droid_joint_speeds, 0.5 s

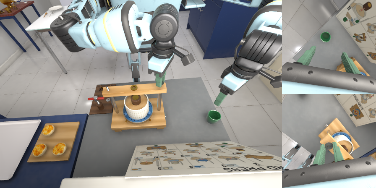R joints 107 9 -80 86 -96 99 18, 488 10 989, 0 -1 -100, 84 -54 1, 23. L joints 111 42 -95 89 -91 84 -101, 549 248 932, 0 0 -100, 53 -85 0, 78. Torso joints 445. Base. Camera 829 -61 1340, -63 -2 -77, 7 99 -8

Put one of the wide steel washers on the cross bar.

[-0.01, 0.00, -0.01, -0.01, -0.01, -0.01, -0.01, 1.00, 0.00, 0.00, 0.00, 0.00, 0.00, 0.00, 0.00, 0.30, 0.000, 0.000, 0.000, 0.000]
